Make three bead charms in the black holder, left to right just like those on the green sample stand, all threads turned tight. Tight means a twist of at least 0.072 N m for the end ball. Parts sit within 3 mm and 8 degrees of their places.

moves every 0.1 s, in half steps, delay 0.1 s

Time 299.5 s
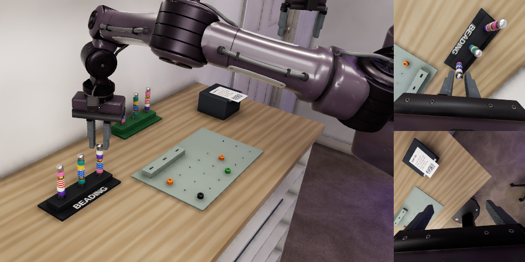C528 R585575562500600500597500524110e650503522 L454628460500600500400500492022e500539404

L503498498500392500500
L503498498500390500500e501502512
L504498499498390501500
L504496502498392501500e502502513
L504498499500392500500
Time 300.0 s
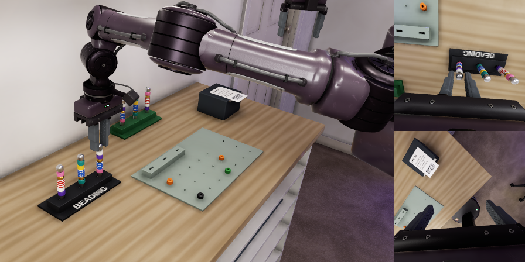C528 R585575562500600500597500524110e650503522 L454628460500600500457500410022e499542403

L503498498500392500500e501500509
L502500496500392500500
L503496501500392500500e502498513
L506498498500390500500
L504496499500390500500e500506507
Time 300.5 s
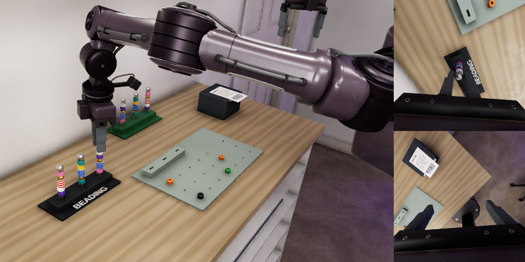C528 R585575562500600500597500524110e650503522 L454629460500600500556500417022e499542403

L503500498500390500500e501502512
L503498501498392501500e502500513
L504498499498392501500e502498513
L503498498500392500500
L503496498500392500500e501504512
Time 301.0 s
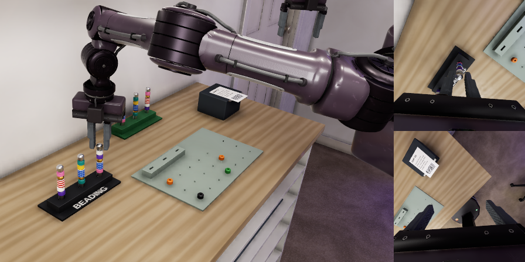C528 R585575562500600500597500524110e650503522 L454629460500600500600500507022e499542403

L503498498500390500500e502498513
L504498499500390500500e502498513
L504498499500392500500
L504498499500392500500e501502512
L503498498500390500500
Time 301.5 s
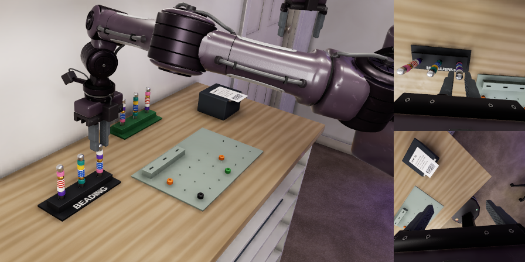C528 R585575562500600500597500524110e650503522 L454629460500600500544500590022e499543403

L503496501501416502500
L505498497500460500500
hold
L504498499
hold
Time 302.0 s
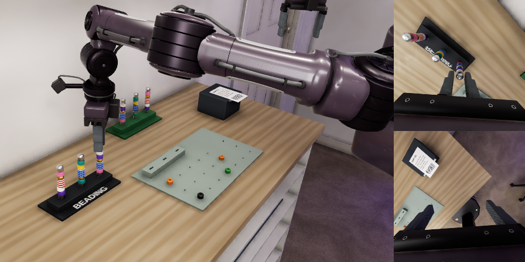C528 R585575562500600500597500524110e650503522 L454629460500600500497500600022e499544403

hold
hold
L507498500
hold
L506496501
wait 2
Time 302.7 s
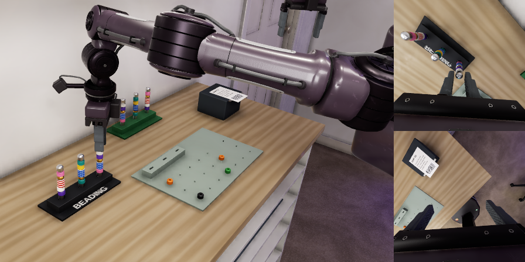C528 R585575562500600500597500524110e650503522 L455628461500600500497500600022e499544403

L503498498500500500488
hold
hold
hold
hold
L504498499500512500500
